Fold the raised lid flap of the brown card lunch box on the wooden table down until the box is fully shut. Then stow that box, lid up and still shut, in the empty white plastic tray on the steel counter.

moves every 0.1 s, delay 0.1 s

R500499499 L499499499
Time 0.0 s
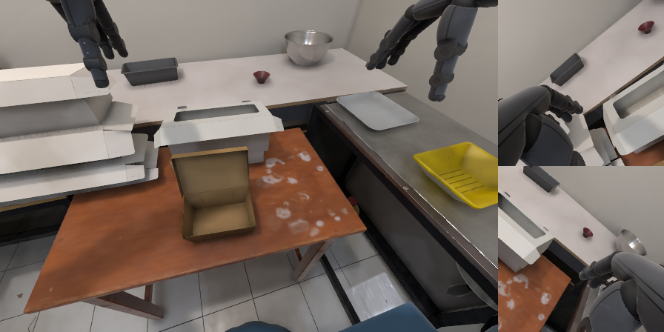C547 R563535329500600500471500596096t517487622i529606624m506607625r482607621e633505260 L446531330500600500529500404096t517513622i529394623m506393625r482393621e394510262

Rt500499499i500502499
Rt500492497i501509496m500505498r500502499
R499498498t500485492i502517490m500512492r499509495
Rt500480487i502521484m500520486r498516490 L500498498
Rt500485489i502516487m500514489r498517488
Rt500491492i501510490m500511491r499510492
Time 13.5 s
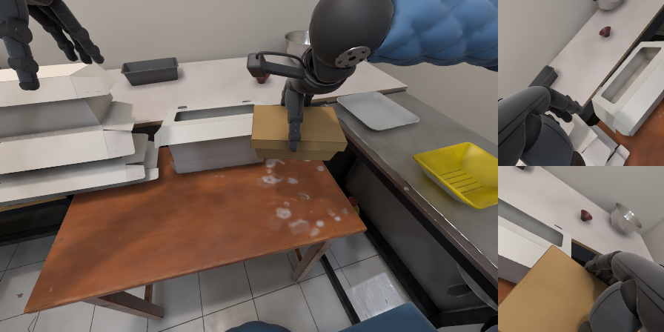C547 R525562335500600500511500599096t517482619i530613619m506611622r481613618e600521311 L432531325500600492494492401096t517513622i529394623m506393625r482393621e383516254

R539499529500517500500e520506490
R541500531500517500500
R541500531501518500500
R541500531501518500500t501527505i499478506m500490502r500494502
R541500531500517499500
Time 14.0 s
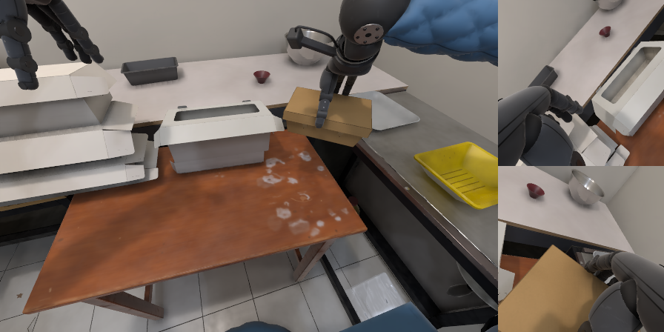C547 R549562353499600500546500589096t517482619i530613619m506611622r481613618e612525304 L432531325500600492494492401096t517513622i529394623m506393625r482393621e383516254

R541500531500517499500e506502496
R541500531501517500500
R541499531501517500500
R541500531501518500500
R541499531501518500500
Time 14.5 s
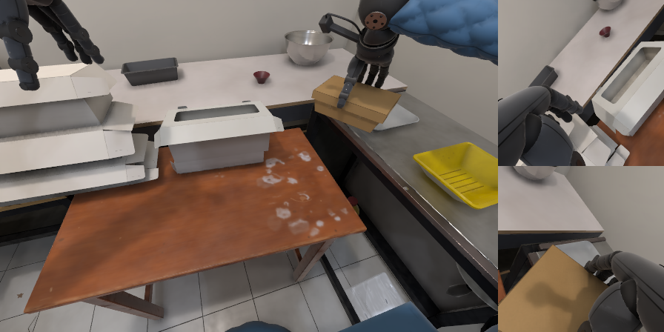C547 R572564371499600500573501569096t517482619i530613619m506611622r481613618e614527303 L432531325500600492494492401096t517513622i529394623m506393625r482393621e383516254

R540499530501517499500
R538499530501517499500t500526505i499478506r499495502e487497509
R535500528501517500500
R533501525501515500500
R529505523501512499500
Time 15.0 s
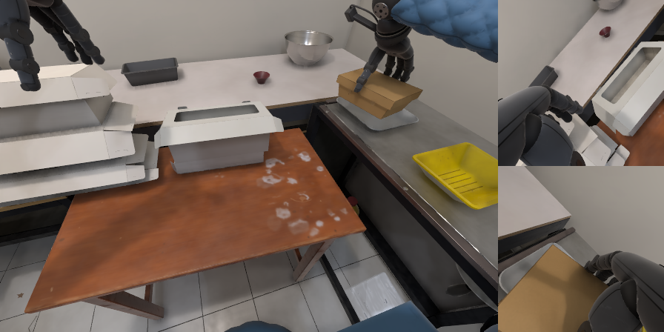C547 R593565388499600500591501542096t517482619i530613619m506611622r481613618e608527307 L432531325500600492494492401096t517513622i529394623m506393625r482393621e383516254

R526510523501509499500t500525505i499478506m500491502r499494502
R526515523501507500500
R523516520501505500500
R516513515501503499500
R508507509501502499500
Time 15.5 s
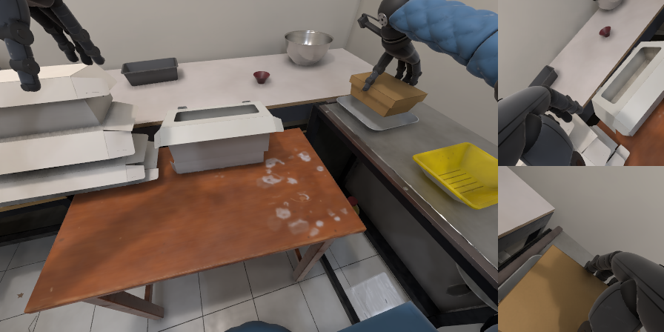C547 R607573399499600500595501530096t517482619i530613619m506611622r481613618e599531313 L432531325500600492494492401096t517513622i529394623m506393625r482393621e383516253

R502502503t500524504i499479506r499495502
hold
hold
Ri499477506r499494502
Rt499524505i499477507m500490502r499494502
Ri499477507r499494502
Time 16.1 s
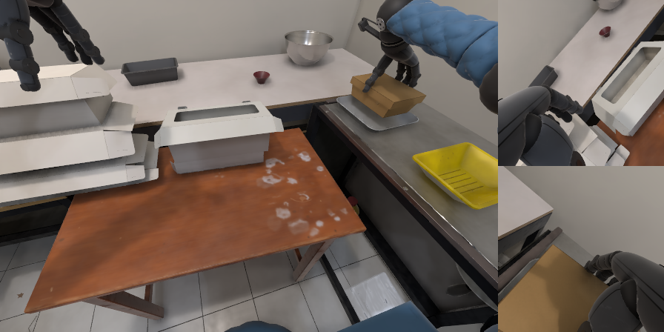C547 R608574400499600501596500529096t518483619i530613619m506611622r481613618e597532314 L432531325500600492494492401096t517513622i529394623m506393625r482393621e383516254

R498498498i499477506r499494502
R497498498t500523505i499478506r499495502
Rt500522504i499480505m500492501r499495502
Rt500522505i499481505m500493501r499496501
Rt500521504i499481505r499495501
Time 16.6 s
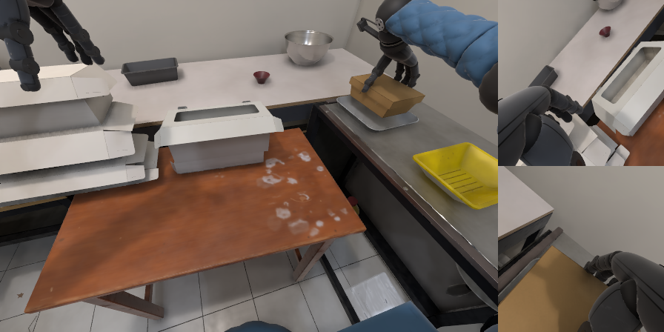C547 R607574400499600501596500529096t517482619i530612620m506610622r481613618e597532314 L432531325500600492494492401096t517513622i529394623m506393625r482393621e383516254

R500499498t500525505i499478506m500491501r499495502
R502505499501500500500t500526505i499478506r499496501
R504514499501501500500t500527505i499477506m500490502r499495502
R503519499i499476506r499495502
R501519499t500528505i499476506r499495502
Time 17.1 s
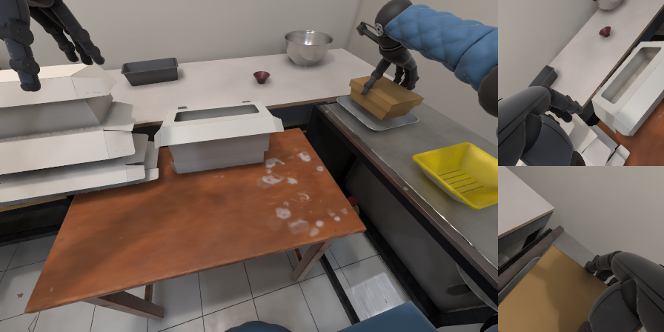C547 R608579401499600501596500528096t517482619i530612619m506610622r481613618e598534314 L432531325500600492494492401096t517513622i529394623m506393625r482393621e383516254

R500514499i499476506r499495502
R500510498t500527505i499477506r499494502
R500504498t500526505i499477506r499494502
Rt500525505i499477506r499494502
Rt500524505i499478506m500491502r499495502
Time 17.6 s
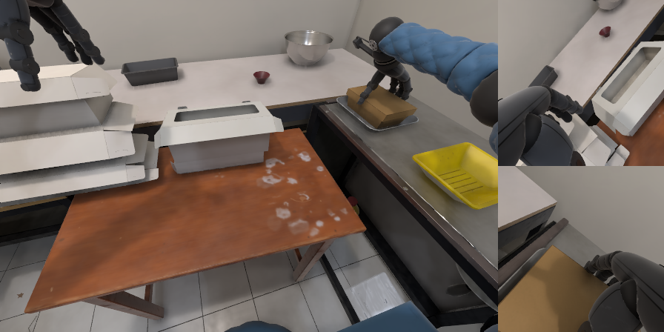C547 R608585401499600502596500528096t517482619i530612619m506610622r481613618e598537314 L432531325500600492494492401096t517513622i529394623m506393625r482393621e383516254

Rt501523505i499478506r499495502
R499501498t500518504i499483505m500493501r499496501
Rt500507502i500494502m500497500r500498500
Rt500499500i500501500m500501500r500501500
Rt500499499i500501499m500501499r500501500
Rt500499499i500501499m500501499r500501499
R500500498t500498499i500501499m500502499r500502498
Rt500494498i500504497m500506496r500504497
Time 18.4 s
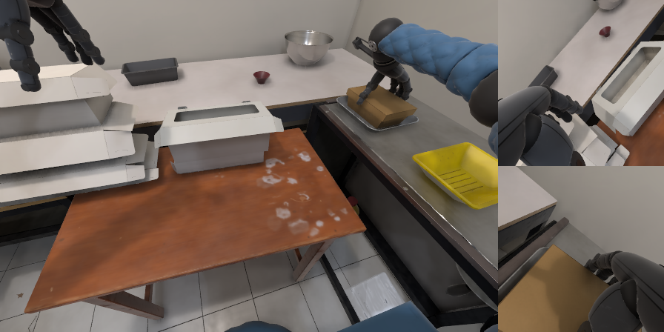C547 R608586401499600501596500528096t517479618i530616618m506613621r481615616e598537314 L432531325500600491494491401096t517513622i529394623m506393625r482393621e383516254

Rt500489493i501510492m500510493r499509494
Ri501508494m500509494r499507495
Rt500496497i500503498
R499497498t500499499
R499488498e495493502
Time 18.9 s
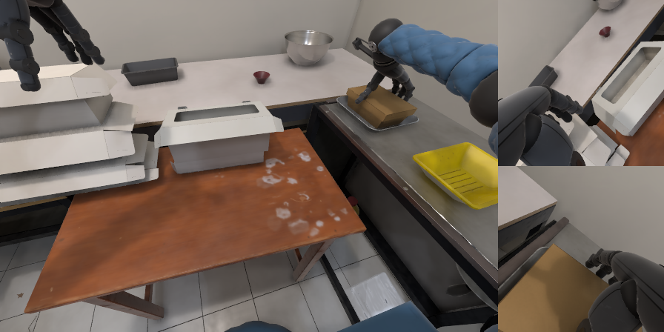C547 R608586401499600501596500528096t517469612i531624612m506624614r480624610e598537314 L432531325500600492494492401096t517513622i529394623m506393625r482393621e383516254

R500477498
R499467496
R498462492
R496460484
R494460475
